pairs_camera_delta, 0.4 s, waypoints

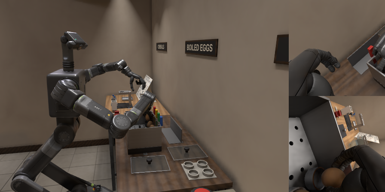R 27 141 1415, 35 78 52, -55 -28 79, 35, tips 15 20 125, 24 71 125, 6 69 125, -10 43 56, -22 42 51. L -47 -54 1525, 16 99 6, -98 15 16, 60, tips 15 -9 124, 24 -85 125, 7 -84 125, -10 -40 66, -21 -39 60. Base. Camera 1368, -2 -97 -24

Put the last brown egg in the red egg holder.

R: position x=+0 y=+21 z=+6 rotation rx=-0.4 ry=+0.5 rz=+0.1 grip=-14 thumb thumb_x=+1 thumb_y=+14 thumb_z=-3 index index_x=-1 index_y=-7 index_z=-1 middle middle_x=+0 middle_y=-3 middle_z=-1 ring ring_x=+0 ring_y=+0 ring_z=+0 little little_x=+1 little_y=-1 little_z=+1 | L: position x=+0 y=+0 z=+0 rotation rx=-0.4 ry=-0.5 rz=+0.0 thumb thumb_x=+0 thumb_y=+0 thumb_z=+0 index index_x=+0 index_y=+0 index_z=+0 middle middle_x=+0 middle_y=-1 middle_z=+0 ring ring_x=+0 ring_y=-1 ring_z=+0 little little_x=+0 little_y=+0 little_z=+0 | base forward=+0 left=+1 turn_left=+0.0
